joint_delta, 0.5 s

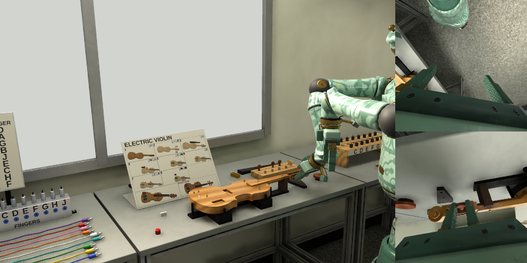R joints 102 -2 -146 105 -144 90 -42, 445 -167 72, 47 -51 -72, 73 69 -2, 20. L joints 101 55 -91 125 131 -111 106, 380 220 269, 0 0 -100, 0 100 0, 110. Torso joints 371. Base. Camera 576 1511 684, 19 -95 -23, -98 -19 -3

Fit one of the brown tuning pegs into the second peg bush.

R502516496499498484494480 L500498500498500500500500 B500500500
